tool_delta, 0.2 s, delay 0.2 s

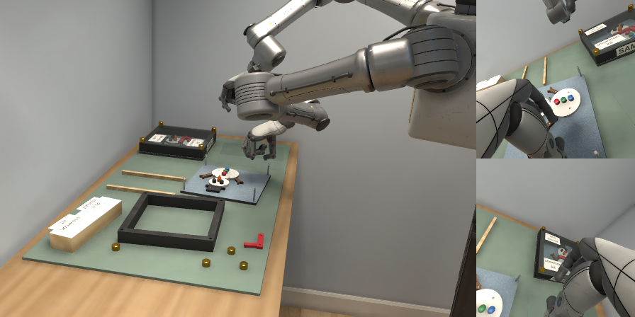R 15 427 1574, 0 100 0, -84 1 54, 14, tips 16 29 122, 18 72 124, 7 47 80, -10 44 71. L 101 549 1476, -1 99 12, 99 0 11, 14, tips 16 -30 122, 18 -72 123, 7 -47 80, -11 -44 71. Base. Camera 635, 2 35 94, 100 -6 0

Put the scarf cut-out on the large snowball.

R498495496500500500501t500500500i500500500m500500500r500500500 L499505497500500500501t500500500i499499500m500500500r500500500 B499500500
